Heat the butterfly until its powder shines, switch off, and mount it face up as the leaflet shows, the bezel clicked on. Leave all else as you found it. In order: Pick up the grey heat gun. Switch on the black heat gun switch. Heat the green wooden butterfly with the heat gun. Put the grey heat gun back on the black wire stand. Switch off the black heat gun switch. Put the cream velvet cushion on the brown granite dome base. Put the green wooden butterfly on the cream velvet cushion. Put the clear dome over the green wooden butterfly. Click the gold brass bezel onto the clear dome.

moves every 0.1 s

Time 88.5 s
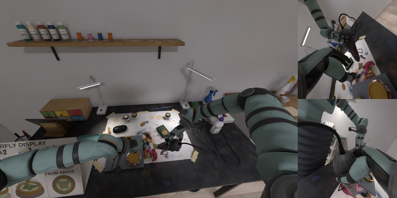C537 R535632327480582447410464478050t514508604i517570605m504572605e588551318 L489631320508597523410517460030t513482605i518439605m504440605e397581274

R508475498509499501500
R506488494515501501500e516479489
R503499492518502500500
R501506492518503500500
R500508492518503501500
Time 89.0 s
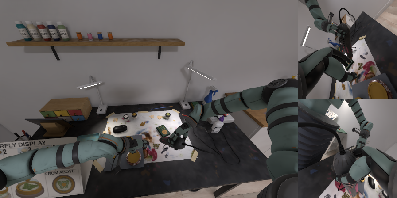C537 R537628326479592467409469471050t514508604i517570605m504572605e597541311 L489631320508597523410517460030t513482605i518439605m504440605e397581274

R500509492518503501500
R500509491519503500500t502545484
R500510491519503500500
R500510491518502500500
R500510491519502500500
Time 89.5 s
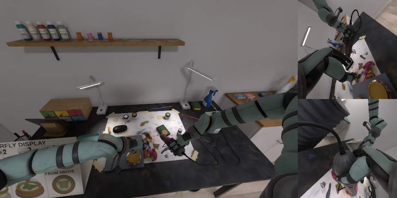C537 R538636323478597505408481467050t513508604i517570605m504572605e606542304 L489631320508597523410517460030t513482605i518439605m504440605e397581274

R500510491519503501500
R500511491519503501500 L502499499
R500511491519503501500 L513502498498502500500
R500511491518503501500 L526506498496504499500
R500512491518503500500 L537509498494505497500
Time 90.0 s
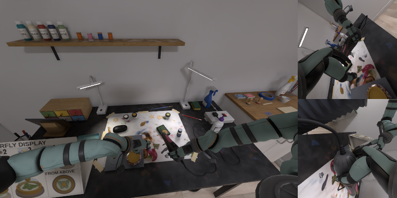C537 R538642320478590537406491467050t513508604i517570605m504572605e615552294 L494632320509597521409516462030t513482605i518439605m504440605e403582277

R500514491519502500500 L544511498493506497500
R500523492517502501500 L546512498493506497500
R500532494514502501500 L544514498494506497500
R500537496509502500500 L537516500496504498500
R500537497 L531519502497502498500
